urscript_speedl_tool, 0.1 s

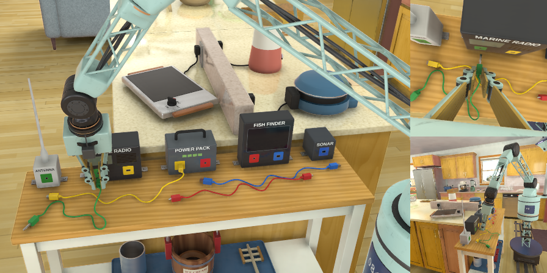R -313 854 1120, -2 97 25, 99 -2 16, 14. Base. Camera 916, 1 53 85, 100 -1 0

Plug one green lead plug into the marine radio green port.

speedl(in_tool([0.006, 0.000, 0.015, 0.00, 0.00, 0.00]), a=5)
rq_move(255)
set_base([0.000, 0.000, 0.00])
